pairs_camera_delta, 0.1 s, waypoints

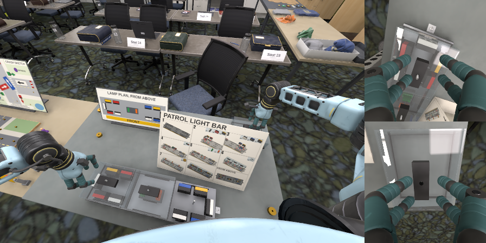R 384 8 718, 0 61 79, 24 -77 59, 37, tips 19 -27 131, 19 26 131, -19 26 131, -19 -26 131. L -357 201 514, 0 61 79, -14 -78 60, 42, tips 19 29 131, 19 -29 131, -19 -30 131, -19 30 131. Base. Camera 1531, 0 -61 -79

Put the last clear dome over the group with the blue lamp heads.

R: position x=-2 y=+3 z=+1 rotation rx=+0.2 ry=-0.1 rz=+0.2 grip=+4 thumb thumb_x=+0 thumb_y=-3 thumb_z=+0 index index_x=+0 index_y=+3 index_z=+0 middle middle_x=+0 middle_y=+3 middle_z=+0 ring ring_x=+0 ring_y=-4 ring_z=+0 | L: position x=+0 y=+0 z=+0 rotation rx=+0.0 ry=+0.1 rz=+0.4 grip=+1 thumb thumb_x=+0 thumb_y=+0 thumb_z=+0 index index_x=+0 index_y=+0 index_z=+0 middle middle_x=+0 middle_y=+1 middle_z=+0 ring ring_x=+0 ring_y=+0 ring_z=+0 | base forward=+0 left=+0 turn_left=+0.0
